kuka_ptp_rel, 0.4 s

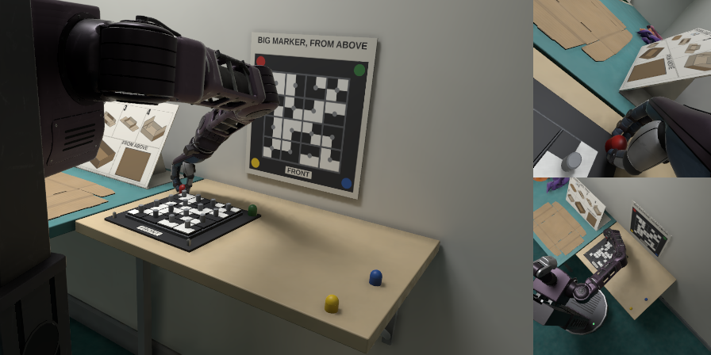R joints 82 19 -113 63 119 -31 -38, 584 -4 23, 0 -1 -100, 42 91 -1, 13, tips 13 26 104, 20 52 105, 5 52 105, -8 36 47, -18 35 43. Torso joints 639. Base. Camera -483 -465 404, 94 21 -28, 23 -97 6

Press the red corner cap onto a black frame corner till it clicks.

PTP_REL {A1 -1.28, A2 -0.47, A3 0.64, A4 -1.42, A5 0.02, A6 -0.09, A7 -1.08}
GRIP(0.3)
